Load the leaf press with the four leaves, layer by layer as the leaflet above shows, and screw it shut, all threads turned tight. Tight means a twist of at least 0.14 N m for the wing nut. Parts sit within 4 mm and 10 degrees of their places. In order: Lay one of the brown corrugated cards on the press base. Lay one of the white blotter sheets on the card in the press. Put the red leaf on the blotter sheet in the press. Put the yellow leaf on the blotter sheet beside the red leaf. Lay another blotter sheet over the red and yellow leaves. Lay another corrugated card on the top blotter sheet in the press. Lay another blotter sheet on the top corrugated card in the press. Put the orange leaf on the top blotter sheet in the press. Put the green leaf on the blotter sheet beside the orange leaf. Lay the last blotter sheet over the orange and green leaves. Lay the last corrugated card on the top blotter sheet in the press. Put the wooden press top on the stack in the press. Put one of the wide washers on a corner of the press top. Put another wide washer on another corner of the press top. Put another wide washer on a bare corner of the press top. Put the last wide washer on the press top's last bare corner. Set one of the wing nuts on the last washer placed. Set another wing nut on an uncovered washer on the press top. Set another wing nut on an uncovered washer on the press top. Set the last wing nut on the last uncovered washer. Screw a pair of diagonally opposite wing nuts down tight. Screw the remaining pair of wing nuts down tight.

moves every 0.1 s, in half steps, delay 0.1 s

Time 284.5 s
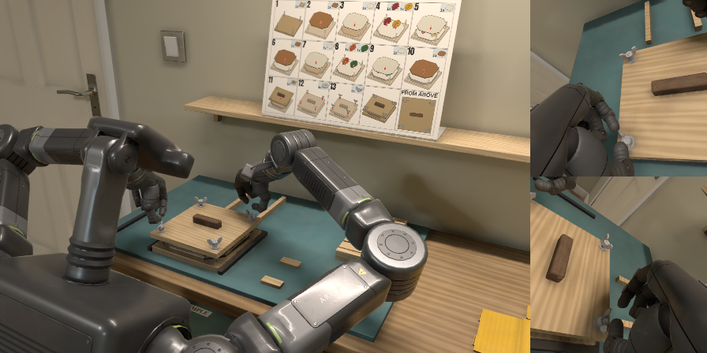C522 R493619498496599517422486560006t517532606i518562608m507543575r490540566l479539560e548605414 L443619483511599491512490401006t518468606i518438607m506456574r490460566l479461559e368578490

R497512499505386481500 L500510496488386511500e580430471
R496518497506400483500 L500516496489400509500e564444471
R494526497504442491500 L500524496496444505500e537470484
R498524497501498497500 L498524497500500500500
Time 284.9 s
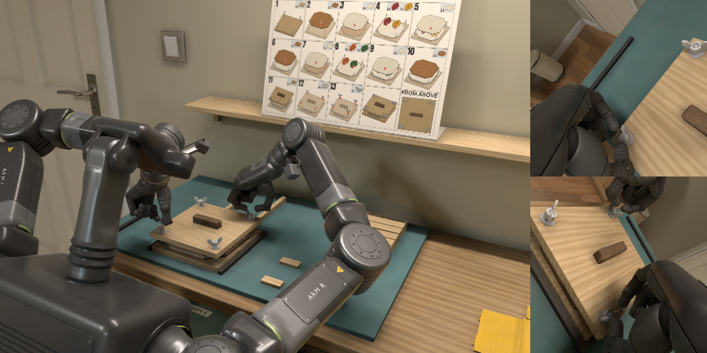C522 R492623498495598517400495500006t517532607i518562608m507543575r490540566l479539560e538608426 L443623483511599491570486430006t518468606i518438607m506456574r490460566l479461559e380566485

R502516499498560508500 L499516498506560494500
R504504500495600516500 L500504500510598490500
R503498496495608519500 L498498501513608490500
R503498496496604518500 L498498501513604490500t499500501
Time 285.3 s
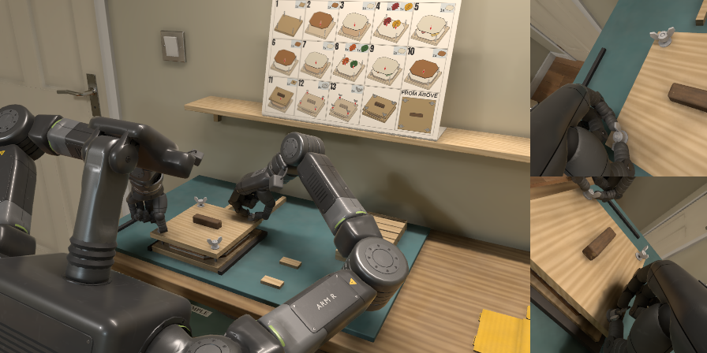C522 R493625498496599516416488553006t517532606i518563608m507543575r490540566l479539560e548611416 L443625483511599491521489403007t518468606i518437608m506456574r490460566l479461559e368573488

R501498497496598518500 L500498500511598491500
R501496497497594515500 L500498500511594491500i500501500
R500496496495592516500e503454485 L500498500511592491500t499500500
R500498496495594516500t501500500 L500498500511594491500i500501500
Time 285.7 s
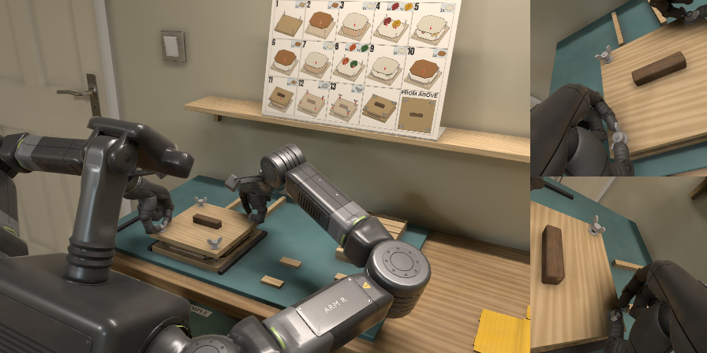C522 R493625497496599516470483594006t517531607i518562608m507543575r490540566l479539560e552604409 L443626483511599491453497412007t518469607i518437608m506456574r490460566l479461559e351587488

R500498496496596518500 L502496499511596491500
R498498497498596517500e467462535 L502498499511596491500e447556488
R500498496495596516500t502500499 L502498499510598490500
R500496496495598516500 L502496499510598490500e491552505
